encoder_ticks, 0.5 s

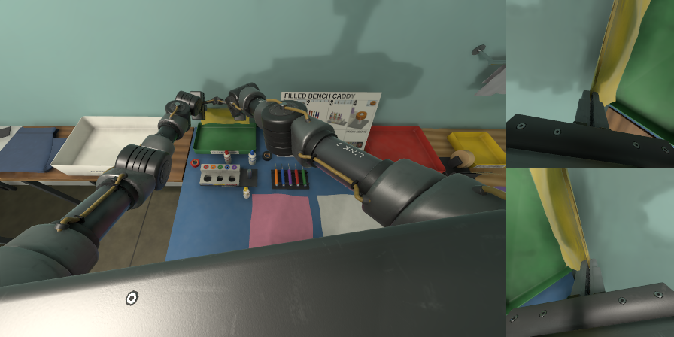R joints 70 -16 -97 8 -31 -25 25, 802 -58 171, 70 -12 -71, 70 -11 71, 3. L joints 54 -5 -20 32 -6 -39 -72, 831 115 173, 70 -12 -70, -70 11 -71, 3. Torso joints 874. Camera 117 -10 774, 51 -7 -86, -14 -99 0
2846,1862,939,2142,1693,1764,2338,3,2658,1992,1825,2413,1978,1600,1225,3,874

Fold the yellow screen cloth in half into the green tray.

2857,1856,874,2142,1666,1796,2403,4,2656,1994,1827,2425,1976,1590,1225,5,824
